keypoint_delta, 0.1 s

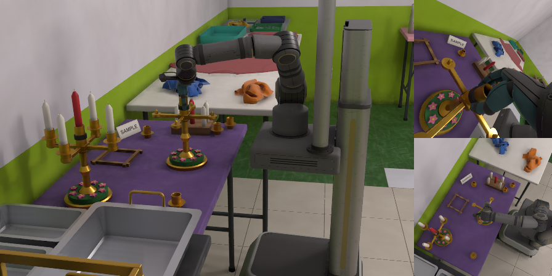R -98 523 1670, 0 100 0, -7 0 100, 35, tips 12 14 104, 20 62 105, 6 61 105. Camera 1460, -1 36 93, 100 4 0

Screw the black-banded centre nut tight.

R499500499512500498489499505t500497500i500504500m500505500
